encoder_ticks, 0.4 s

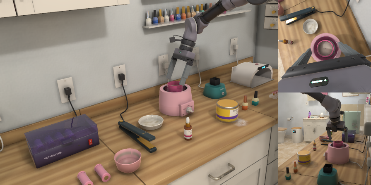R joints 77 74 47 12 62 -102, 277 -629 159, 41 -6 -91, -15 -99 -1, 110. Torso joints 272. Camera 1016 261 553, -48 -80 -36, -84 54 -8
2926,2895,2582,2188,2756,888,110,272

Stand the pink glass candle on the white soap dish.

2925,2924,2571,2200,2732,885,110,272
